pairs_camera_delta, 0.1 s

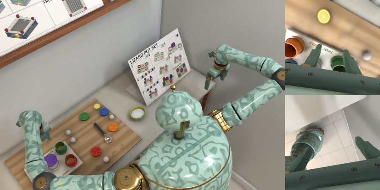R 390 -66 1380, 0 65 76, 81 -44 38, 110. L -487 236 1255, -3 63 78, 54 -65 54, 53. Base. Camera 1199, 0 -64 -77

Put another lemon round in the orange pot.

R: position x=+0 y=+0 z=+0 | L: position x=-51 y=+8 z=+15 rotation rx=+1.0 ry=-3.3 rz=-0.8 grip=+1 | base forward=+0 left=+0 turn_left=+0.0
